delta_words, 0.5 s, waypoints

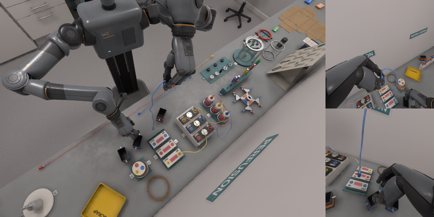R -102 776 222, 29 95 14, 44 0 -90, 32, tips 17 22 124, 26 71 125, 6 71 124, -13 40 67. L 37 412 268, -37 91 -19, -47 0 89, 0, tips 17 -42 123, 25 -61 127, 6 -33 114, -14 -43 56. Base. Camera 1780, 5 92 40, 100 -6 0

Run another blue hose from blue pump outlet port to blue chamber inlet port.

R left 4 down 32 away 13 tipnear 1 ccw 1 open 1t500500500i500500500m500500501r500500500 L right 0t509460475i497545475m500503497r500500500 B500500500
